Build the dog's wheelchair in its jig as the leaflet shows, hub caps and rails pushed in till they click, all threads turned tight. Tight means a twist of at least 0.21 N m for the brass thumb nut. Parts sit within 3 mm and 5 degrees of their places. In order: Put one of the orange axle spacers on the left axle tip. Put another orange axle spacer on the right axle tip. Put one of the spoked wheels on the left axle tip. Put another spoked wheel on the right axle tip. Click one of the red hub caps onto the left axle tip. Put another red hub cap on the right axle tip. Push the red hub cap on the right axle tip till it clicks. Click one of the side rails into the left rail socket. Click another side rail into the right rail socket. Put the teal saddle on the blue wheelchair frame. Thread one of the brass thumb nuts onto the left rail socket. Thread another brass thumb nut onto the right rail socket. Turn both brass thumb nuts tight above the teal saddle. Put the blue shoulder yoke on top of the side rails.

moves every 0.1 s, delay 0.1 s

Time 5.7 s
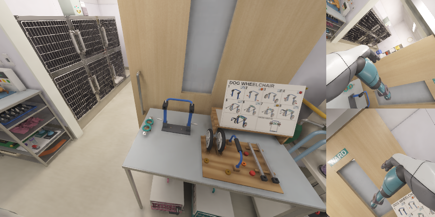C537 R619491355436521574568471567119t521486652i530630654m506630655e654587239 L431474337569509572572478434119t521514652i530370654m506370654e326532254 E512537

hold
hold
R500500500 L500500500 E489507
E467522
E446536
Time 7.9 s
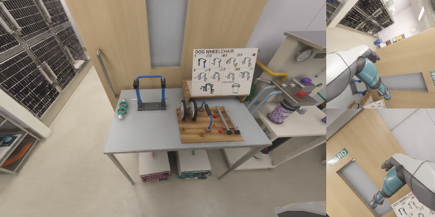C547 R582488384419521556549471582119t521486652i530630654m506630655e646584280 L414476323563504577572461443119t521514652i530370654m506370654e324532215 E497547

Re500500500 L531514507493518479500e499520516
L534513506492519476500e500524520
L536510505491520473500e501526523
L537508504489522470500
L537502501488523467500
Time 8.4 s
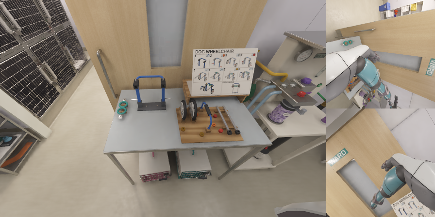C547 R582488384419521556549471582119t521486652i530630654m506630655e646584280 L431482326582481554528430434119t521514652i530370654m506370654e324543223 E497547

L535499501486523464500e505531529
L531492502484522462500e506528529
L527489504481522460500e508528531
L523486507479522459500e510529534
L518486513477522458500e513530537
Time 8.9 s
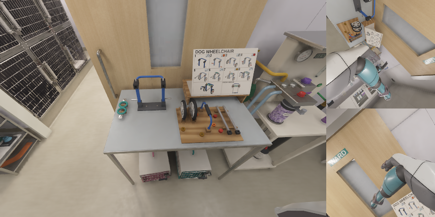C547 R582488384419521556549471582119t521486652i530630654m506630655e646583280 L448477327568435535445424465119t521514652i530370654m506370654e328559241 E497547

L513487520474521457500e515529538
L509492529471519458500e517528539
L508499537468518459500e519527540
L510506543466517460500e521525541
L514516549463516462500e523522540
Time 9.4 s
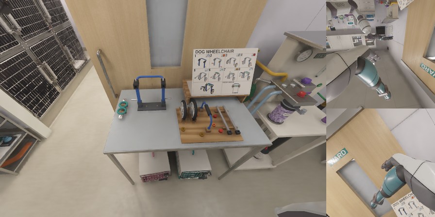C547 R582488384419521556549471582119t521486652i530630654m506630655e646583280 L451472341529422555404475514119t521514652i530370654m506370654e334570256 E497547

L519528553461514465500e525520539
L526539554459513468500
L534551553458512472500
L541561548457510476500
L547568541456509480500
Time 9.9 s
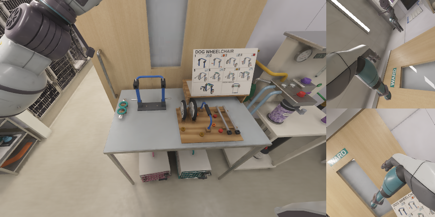C547 R582488384419521556549471582119t521486652i530630654m506630655e646583280 L465497372510473596419554524119t521514652i530370654m506370654e350581281 E497547

L552574531457507484500
L555579520458506488500
L556581509459505492500e527501531
L554580499460504495500e525496529
L550577490463503499500e525496527
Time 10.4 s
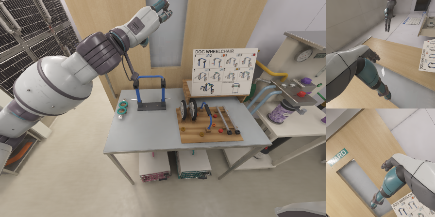C547 R582488384419521556549471582119t521486652i530630654m506630655e646583280 L489536382519535592434574485119t521514652i530370654m506370654e362584294 E497547

L545573483466503502500e525496524
L539568477469502504500e523496522
L533561474472501505500e522495520
L527554472475500506500e521495518
L522547473478500506500e519495515
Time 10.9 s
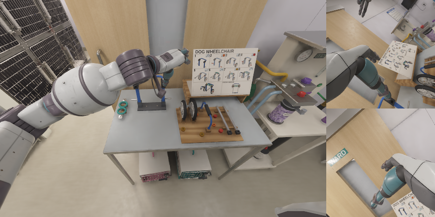C547 R582488384419521556549471582119t521486652i530630654m506630655e646583280 L510574371519579558431553450119t521514652i530370654m506370654e375584306 E497547

L516540475481500507500e516496513
L512533477485500506500e514497511
L508525481488500505500e511497509
L506518485491501504500e508498507
L503511490494501503500e506498504
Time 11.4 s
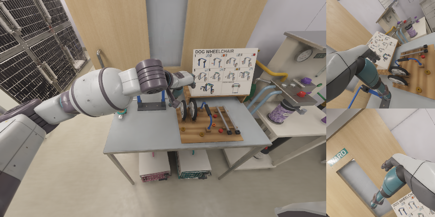C547 R582488384419521555549471582119t521486652i530630654m506630655e646583280 L517593358509594534427530438119t521514652i530370654m506370654e383582312 E497547

L502507494497500502500e503499502
hold
L500500500
hold
hold
hold
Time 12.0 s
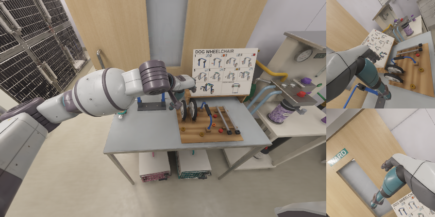C547 R582488384419521556549471582119t521486652i530630654m506630655e646584280 L518595356507595530426526437119t521514652i530370654m506370654e385582313 E497547

Li498500500m500515500
Li495500500m500547489
Li493500499m502568461
Li494500499m503555442
Lm503527453
hold
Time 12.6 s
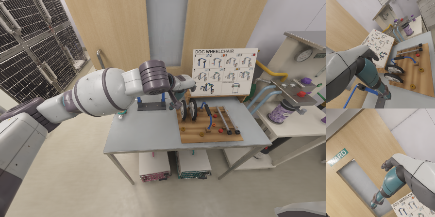C547 R582488384419521556549471582119t521486652i530630654m506630655e646584280 L518595356507595530426526437088t521514652i523371653m507439617e384582313 E497547

Lm500501493
hold
hold
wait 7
L503501502499499500500t500498501i500509502
L506502504499497500500t500495501i500513502
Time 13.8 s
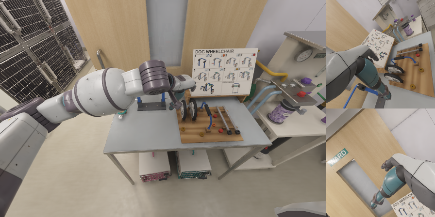C547 R582488384419521556549471582119t521486652i530630654m506630655e646583280 L518595356507595530427526437085t521514652i522371653m508445593e385582313 E497547

L509504506499496500500t500492501i500514501
L511506508498494501500t500489501i500511500
L514508510497493501500t500488501i500510500
L517509512497491500500i500510500
L520511515497490500500t500495498i500511500
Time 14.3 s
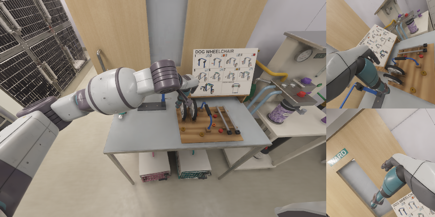C547 R582488384419521556549471582119t521486652i530630654m506630655e646583280 L523598360504596527433522429060t522499654i522392654m508445593e392584317 E497547

L523512517497488501500t500494499i500511500
L526512518497487501500t500492499i500511500
L528513519496486501500t499490500i500511500
L528514520496486501500t500489500i501511500e543503512
L528514521496486501500t500489500i500505500e543501510
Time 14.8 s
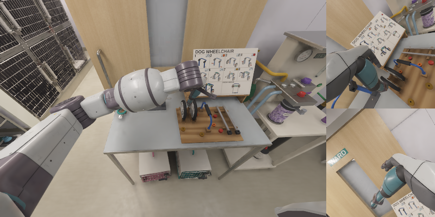C547 R582488384419521556549471582119t521486652i530630654m506630655e646583280 L536605369498598519451516414040t521488653i522409654m508446593e412588323 E497547

L527514521496486500500t500489500i500504500e543502508
L527514520496486500500t500489500i500503500e543502506
L524515519497487501500t500490500
L522514518497488501500t500498500i500504500
L517514516498490500500t502484496i503519495m500500497
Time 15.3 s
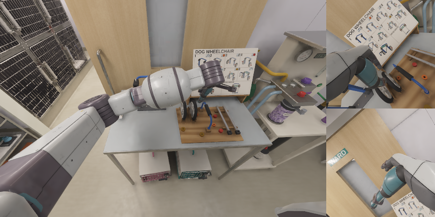C547 R582488384419521556549471582119t521486652i530630654m506630655e646583280 L549613379493599510473508404021t521472653i523415655m508446593e434588327 E497547

L513514512498492500500t500499500i500501500m500500501
L508513508499495500500t499498501i499495501m500500501
L505512504500497500500t500493499i500503499m500500499
L501511502t500502501i500496501m500500501
L500508500t500502501i499496501m500500501
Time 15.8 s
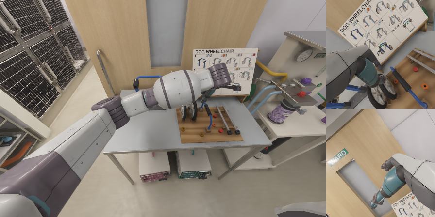C547 R582488384419521556549471582119t521486652i530630654m506630655e646583280 L554620383492599506484505401008t522463652i524423653m509446592e445590327 E497547

L500504500
hold
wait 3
Rm500499500
Ri497500500m500482500
Ri494500500m500450485
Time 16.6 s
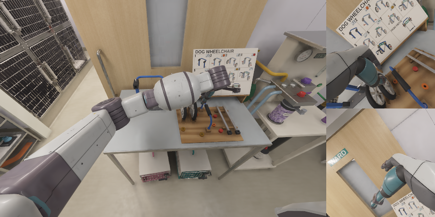C547 R582488384419521556549471582119t521486652i530630654m506629655e646583280 L554621383492599506484505401016t521468654i523416655m509445593e445591326 E497547

Ri493500499m502434457
Ri495500499m503448443
Rm503476456
Rm501493480
Rm500498494
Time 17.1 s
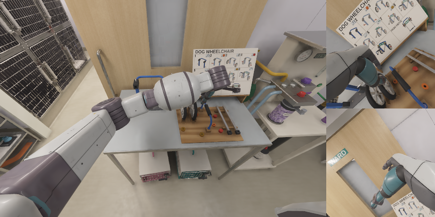C547 R582488384419521556549471582086t521486652i522629653m509555596e646583280 L554621383492599506484505401016t521468654i523416655m509445593e445591326 E497547

hold
Rm500500499
Rt500502500i499491502 L500502500
Rt500505501i499488502 L498507500
Rt500508501i500486501 L496515499
Rt500509501i500488500 L497523499e494508496
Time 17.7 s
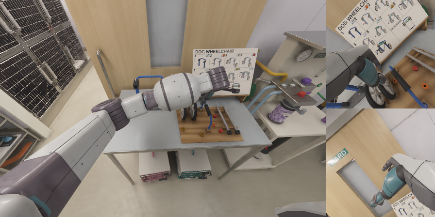C547 R582488384419521556549471582076t522490653i521619654m508554593e646583280 L554623383492599506484505401016t521468654i523416655m509445593e444592326 E497547

Rt500510500i500490500 L498528500
Rt500510500i500490500 L500530500
Rt500511500i500490500 L500532500
Rt500511500i500489500 L501531500
Rt499511500i500489500 L500530500e498511493
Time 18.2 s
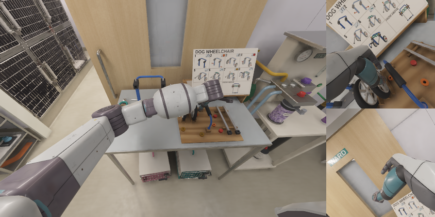C547 R582488384419521556549471582052t522506653i521602654m508554593e646584280 L553638383492599506484505401016t521468654i523416655m509445593e443598323 E497547

Rt500511500i501489500 L500530500e498510494
Rt500511500i501489500 L499529500e499511494
Rt500510500i501491500 L500526499e500511494
Rt500510500i500496500 L500520500e500508495
Rt500510500i500497500 L501513501e500505496
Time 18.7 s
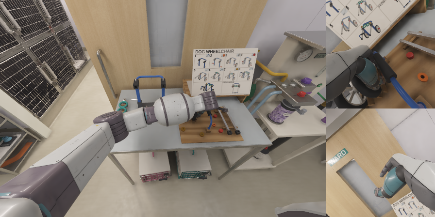C547 R582487384419521556549471582026t521524653i523585654m509554593e646583280 L553654383492599506484505401016t521468654i523416655m509445593e443605319 E497547

Rt500502500i500496500 L500511499e500504497
Rt501516496i503480495m500500497 L500506500
Rt500501500i500500501m500501500
Ri499504501m500500501
Rt499497502i498510502
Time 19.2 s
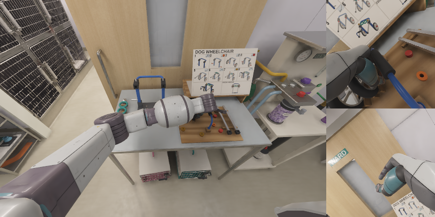C547 R582488384419521556549471582012t522534652i524577654m509555592e646584280 L553656384492599506483505401016t521467653i523416655m509445593e443605319 E497547

hold
Rt500501500i500502500 Lt501501500
hold
hold
Lt501501500
R501500501
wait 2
L500502500t501497500i501504500
L500501500t501494500i501507500
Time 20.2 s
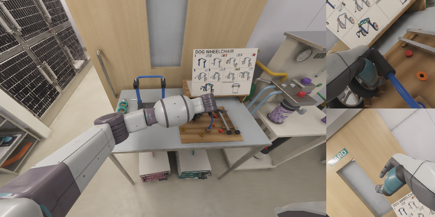C547 R583488384419521555549471582017t521532653i523584655m509554593e646584280 L553656383492600506483505401016t521468653i523416655m509445593e443605319 E497547

Lt500490500i501510500
R500501500 Lt500490500i500505500
R500507499499500498500 Lt500495500i500505500
R500516498498499496500 Lt501498499i501504499m500500499
R499529497497499493500 Lt502492497i502510497m500500497
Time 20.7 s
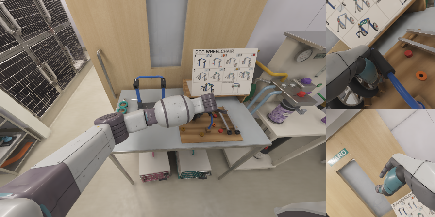C547 R582489384420522555549471582017t521532653i523584655m509554593e646584279 L553656383492599506483505401007t520462654i524424655m509445593e443605319 E497547

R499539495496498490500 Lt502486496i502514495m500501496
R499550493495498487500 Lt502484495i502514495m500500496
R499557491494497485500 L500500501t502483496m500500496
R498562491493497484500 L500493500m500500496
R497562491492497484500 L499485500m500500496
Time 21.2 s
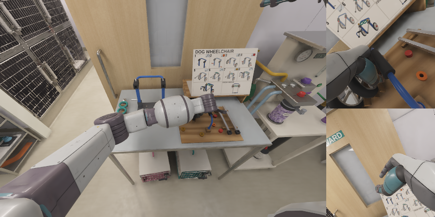C547 R582511380424540551541468586017t521532653i523584655m509554593e651588267 L553656383492599506483505401005t521462653i524427654m509445588e443606319 E497547

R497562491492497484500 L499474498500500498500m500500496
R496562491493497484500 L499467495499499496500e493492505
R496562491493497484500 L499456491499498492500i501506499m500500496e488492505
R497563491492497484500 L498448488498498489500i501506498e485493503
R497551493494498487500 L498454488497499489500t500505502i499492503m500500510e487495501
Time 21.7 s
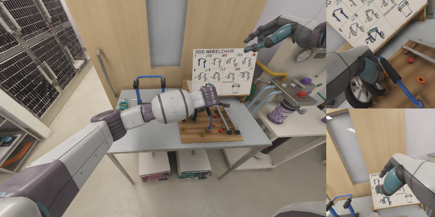C547 R581545375437566541528469591017t521532653i523584655m509554593e654592252 L553641381498600506485506401000t522451651i525436652m509445583e440602320 E497547

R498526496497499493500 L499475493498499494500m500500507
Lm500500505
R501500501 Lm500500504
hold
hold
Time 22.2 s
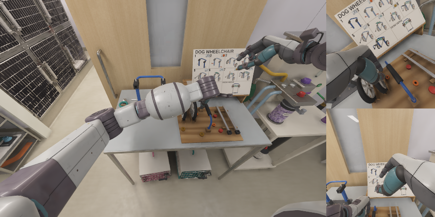C547 R580559373445575536522471593017t521532653i523584655m509554593e655592248 L553629378508600504487505401000t522456653i524428655m509446591e436601321 E497547

hold
L501503504500500502500t499503500i499497500
L502507508501500505500t500506500i499494500
L504515512502499508500t500509500i499491500
L505521512502499510500t500509500i499491500
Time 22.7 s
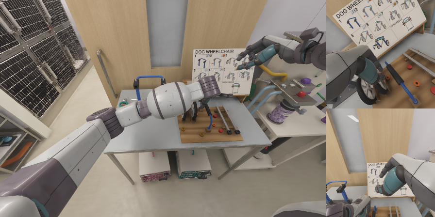C547 R581559373445575536522471593017t521532653i523584655m509554593e655592248 L553631380505600504487505401003t521459653i524425655m509446593e438600322 E497547

L504525509501500509500
L501524506501500506500
L499519502
L498513501501500501500e499502499
L499507500
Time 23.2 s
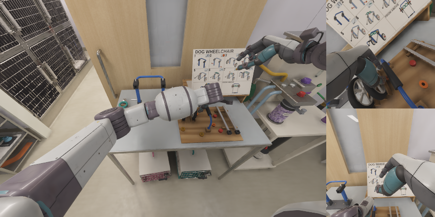C547 R580559373445575536522472593017t521532653i523584655m509554593e655592248 L554642384492600506487505401016t521467653i523416655m509446593e445601321 E497547

hold
hold
hold
hold
hold
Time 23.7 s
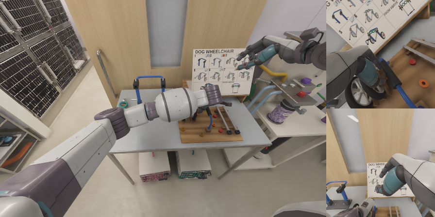C547 R580559373445575536522471593017t521532653i523584655m509554593e655592248 L554644384492599506487505401016t521468653i523416655m509446593e444601322 E497547

L500506500
L500513500
L499520499
L498521500
L498519500
L499515500
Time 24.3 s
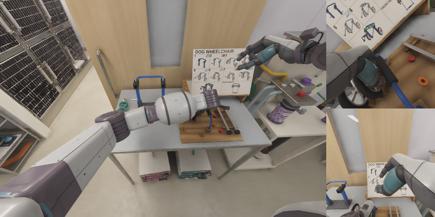C547 R580559373445575536522471593017t521532653i523584655m509554593e655592248 L553651384492599506487505401016t521468653i523416655m509446593e444604320 E497547

L499512500e499502498
L500509500e499501499
hold
hold
hold
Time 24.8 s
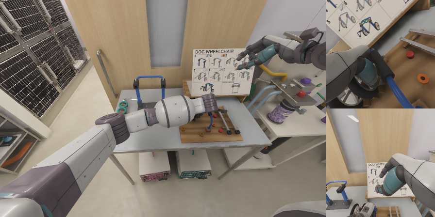C547 R580559373445575536522471593017t521532653i523584655m509554593e655592248 L553656384492599506487505401016t521467653i523416655m509446593e444606319 E497547

Lt500499501i500502500
Lt500495500i500506500
L500501501t501492500i501509500
Lt501494500i501506500
Lt501494500i501506500
Lt500494500
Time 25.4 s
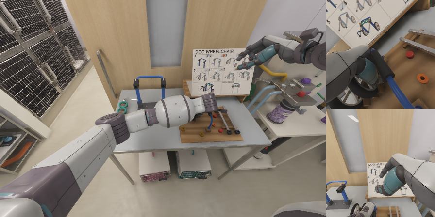C547 R580559373445575536522471593017t521532653i523584655m509554593e655592248 L553656384492599506487505401008t521463654i524424655m509446593e444606319 E497547

Lt500496499i500503499
Lt501490497i501508497m500500497
Lt502484495i502513495m500501496
Lt502483495i502514495
Lt502483495i502514495m500500496
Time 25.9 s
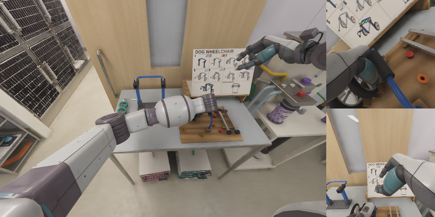C547 R580559373445575536522471593017t521532653i523584655m509554593e655592248 L553656384492599506487505401004t521461653i524427654m509446590e444606319 E497547

Lm500500496
Lm500500496
Lm500500496
hold
Li502514496m500500496
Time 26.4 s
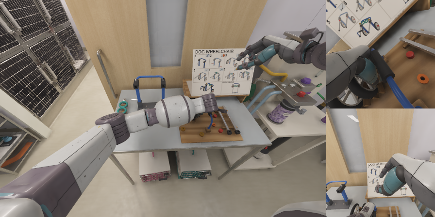C547 R580559373445575536522471593017t521532653i523584655m509554593e655592248 L553656384492599506487505401004t520461653i524427654m509446584e444606319 E497547

hold
hold
L499500500t503484495m500499498
L500493500
L501485501
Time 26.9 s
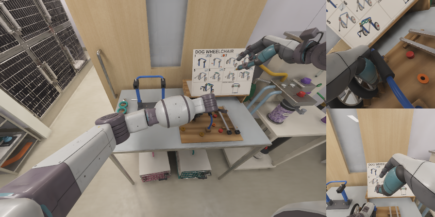C547 R580559373445575536522471593017t521532653i523584655m509554593e655592248 L553655384492599506487505401000t521456652i525431654m509445579e444605319 E497547

L502474502500499498500t502493499i501506498m500499499
L501466504499499496500t500501501i500498500e497488507
L500455507499499494500t500500501i500501500e493484509
L499448511498499492500t499505502i499493502m500501514e492483510
L499465507498499493500t499502501i499497501e494490506
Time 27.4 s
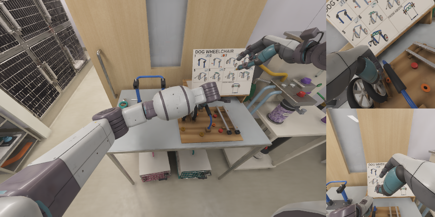C547 R580559373445575536522471593017t521532653i523584655m509554593e655592248 L554638386499600506489506401000t522452652i525434653m509445579e443601322 E497547

L499487503t500503501i499495501m500500510e497497502
Li500498501m499499504
hold
R500500500 Lt500502501i500498501m500500501
L501505498500499502500t500506500i499495500
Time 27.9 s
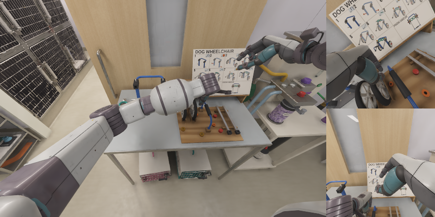C547 R580559373445575536522471593017t521532653i523584655m509554593e655592248 L553632388503600504490505401000t522456653i524428655m508445593e441598323 E497547

L502511497501499505500t500509500i499492500
L503518492501498507500t500510500i499490500
L502523487501498508500i499493500
L501522488501499506500
L499518494
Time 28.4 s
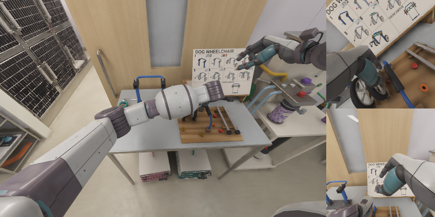C547 R580559373445575536522472593017t521532653i523584655m509554593e655592248 L554640384493600505492505400015t521467653i523417655m509445593e445600322 E497547

L499510499
L499505500
hold
hold
hold
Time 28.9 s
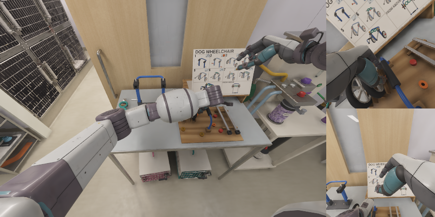C547 R580559373445575536522471593017t521532653i523584655m509554593e655592248 L554644383492600506492505400016t521467653i523417655m509445593e446602321 E497547

hold
R500500500
hold
L500501500
L499505500
L499511499e499501499
L498517499e498504498
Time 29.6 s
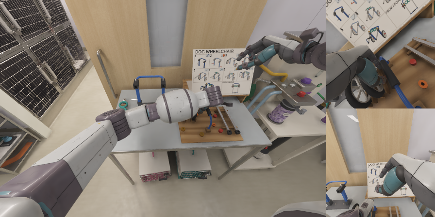C547 R580559373445575536522471593017t521532653i523584655m509554593e655592248 L553645383492600506492505400016t521467653i523417655m509445593e446602321 E497547

L498521500e499507496
L497522500
L498517500
L499512500
L500510500500499500500
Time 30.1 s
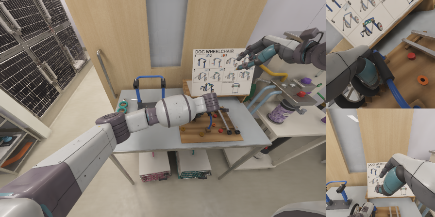C547 R580559373445575536522471593017t521532653i523584655m509554593e655592248 L552655383492599506492505400016t521467653i523417655m509445593e445606318 E497547

L500505501
L500502500
hold
hold
L500502501498500500500
L500503501496500501500t501501500
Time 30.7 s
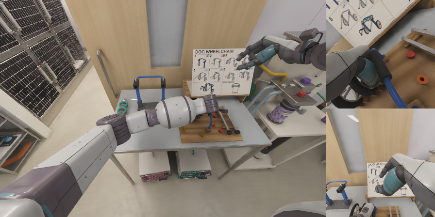C547 R580559373445575536522471593017t521532653i523584655m509554593e655592248 L553656383492600505493505400016t521467653i523417655m509445593e445606318 E497547

hold
L500502500499500500500
Lt501502500i500499500
hold
hold
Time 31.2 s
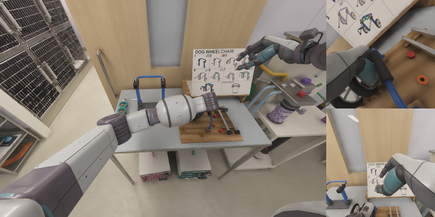C547 R580559373445575536522471593017t521532653i523584655m509554593e655592248 L552656383492600502493501400016t521467653i523417655m509445593e446606318 E497547

hold
Lt500500501i500501500
Lt500496500i501505500
Lt500492500i501508500
Lt500490500
L500502500t500496500
Lt500497500i501508499
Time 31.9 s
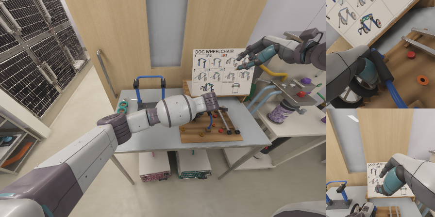C547 R580559373445575536522471593017t521532653i523584655m509554593e655592248 L552656383492600502493502400007t522460653i523420656m509445593e446606318 E497547

Li501506499
Lt501493498i502511497m500500497
Lt501487496i502516495m500501496
Lt501486496i502517495
Lt501486496m500500496
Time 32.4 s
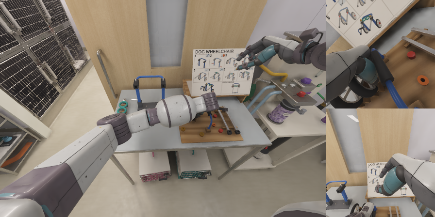C547 R580559373445575536522471593017t521532653i523584655m509554593e655592248 L552656383492600502493502400003t521458653i523423655m509446589e446606318 E497547

Li503516495m500500496
Lm500500496
Lt502486496m500500496
hold
Lm500500496
